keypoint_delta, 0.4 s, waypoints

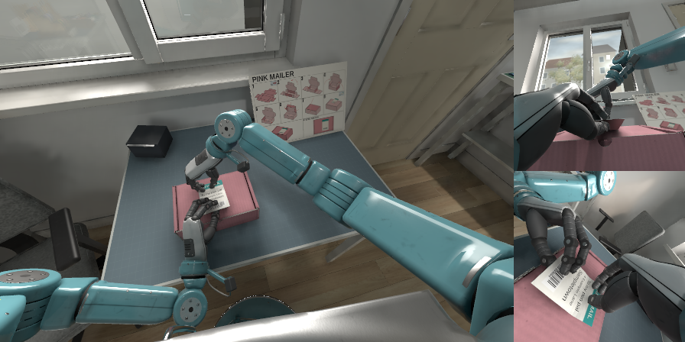R -150 475 301, 0 100 1, -96 0 -26, 12, tips 15 33 124, 21 60 125, 4 61 125. L -116 468 230, 31 32 89, 45 78 -44, 7, tips 15 -37 124, 21 -56 125, 5 -62 124. Base. Camera 565, 0 80 60, 100 0 0

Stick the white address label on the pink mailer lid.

R520490492505500502496500499t500499501i500501501m500500500 L501501500502503498498496502t501502500i500499500m500502500 B500500500
